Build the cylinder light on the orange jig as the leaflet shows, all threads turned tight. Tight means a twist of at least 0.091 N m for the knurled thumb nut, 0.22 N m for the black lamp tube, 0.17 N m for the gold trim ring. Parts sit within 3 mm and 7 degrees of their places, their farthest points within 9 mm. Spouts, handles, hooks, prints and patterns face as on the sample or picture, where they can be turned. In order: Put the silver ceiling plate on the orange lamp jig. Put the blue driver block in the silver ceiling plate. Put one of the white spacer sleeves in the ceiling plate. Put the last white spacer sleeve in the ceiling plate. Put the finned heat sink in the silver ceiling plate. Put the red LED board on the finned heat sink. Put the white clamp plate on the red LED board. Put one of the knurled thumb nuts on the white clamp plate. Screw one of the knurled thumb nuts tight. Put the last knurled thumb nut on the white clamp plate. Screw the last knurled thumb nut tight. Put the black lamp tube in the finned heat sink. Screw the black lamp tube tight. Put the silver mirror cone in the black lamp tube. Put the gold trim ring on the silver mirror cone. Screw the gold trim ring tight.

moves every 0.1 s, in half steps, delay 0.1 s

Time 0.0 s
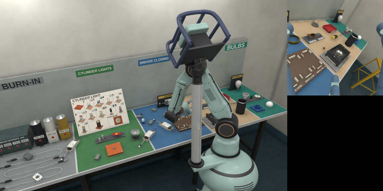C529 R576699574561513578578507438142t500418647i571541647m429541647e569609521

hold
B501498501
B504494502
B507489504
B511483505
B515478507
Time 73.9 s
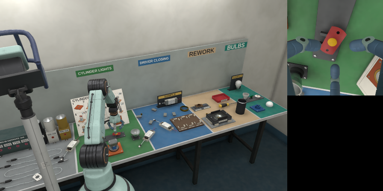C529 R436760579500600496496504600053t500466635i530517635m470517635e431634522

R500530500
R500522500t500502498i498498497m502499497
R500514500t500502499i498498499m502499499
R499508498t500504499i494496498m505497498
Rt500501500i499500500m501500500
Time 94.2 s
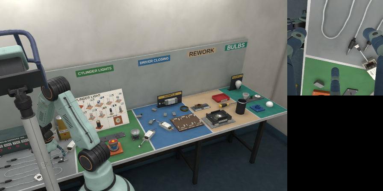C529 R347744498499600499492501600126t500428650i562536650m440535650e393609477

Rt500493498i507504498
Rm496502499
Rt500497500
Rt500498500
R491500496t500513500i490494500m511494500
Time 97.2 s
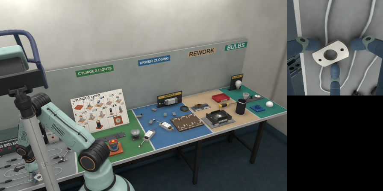C529 R321769484500600500505500600052t500466635i530517635m471517635e364631476

R500508500t500506498i491495497m508495497
Rt500507498i491495496m509495496
Rt500506498i491495494m509495494
Rt500504497i498499497m503498497
Rt500506497i496498497m505496496
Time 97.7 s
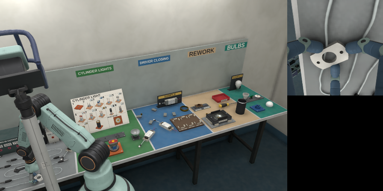C529 R320770483500600500505500600040t500470633i523513632m477514632e364631476

Rt500507497i495497498m506495497
Rm506494497
hold
hold
R501498502
R501496502
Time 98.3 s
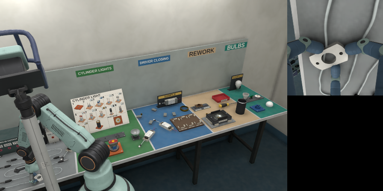C529 R320770484500600500505500600039t500471632i522513632m476515632e364631476

R500492500
R500488500
R500488500
R500490500
hold
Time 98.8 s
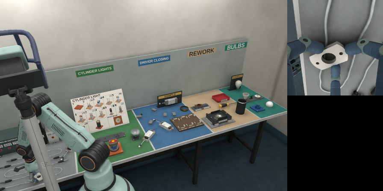C529 R321768484500600500505500600039t500471632i522513632m476515632e365629476

R500498500i496496498m506493496
hold
hold
R500490500
R503478501
R512466505500498500500
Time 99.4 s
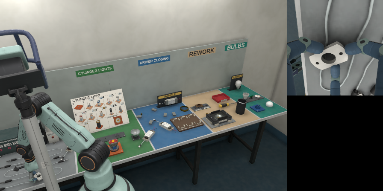C529 R321766484500600500505500600039t500471632i522513632m476514632e367628476

R524460512500496500500
R542456521501494497500
R558454526501490497500
R573454532500484500500
R581456539500480500500
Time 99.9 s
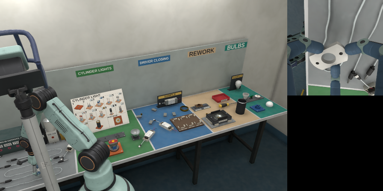C529 R331754489500600500498500600039t500471632i522513632m476514632e380617477

R586460541501480497500
R589464542501478497500t500507497i497497499m506492496
R592468543502478499500
R593472545502478499500
R593476545501478497500
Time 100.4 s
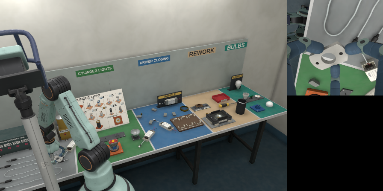C529 R356744500499600501478499598039t500471632i522513632m476514632e399606477

R592480543501478497500
R594482544501478497500
R597484545501478497500
R596488547501476497500
R594490546501478497500
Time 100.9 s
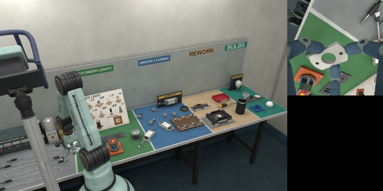C529 R381739512499600501458499591039t500471632i522513632m476514632e413602476

R595494545501478497500
R596496547501478497500
R596498547501478497500
R596502547501478497500
R594506546501478497500
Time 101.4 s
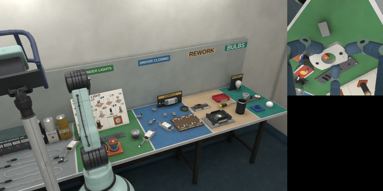C529 R407737525499600501440499580039t500471632i522513632m476514632e422601479

R594510546501478497500i498498499
R585514544501480497500
R576520538501482497500
R552522527502486499500
R534524518502490499500
